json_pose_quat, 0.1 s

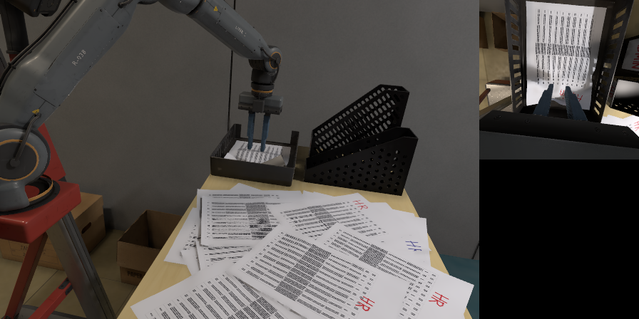R 500 510 825, -1 -1 -100, 100 -7 -1, 30. Camera 621 -510 1225, -15 90 -40, 98 19 6
{"arm": {"position": [0.500, 0.510, 0.825], "rotation": [0.000, -0.730, -0.683, 0.006], "gripper": 0.030}}

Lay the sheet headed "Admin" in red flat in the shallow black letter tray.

{"arm": {"position": [0.501, 0.509, 0.824], "rotation": [0.000, -0.733, -0.680, 0.006]}}
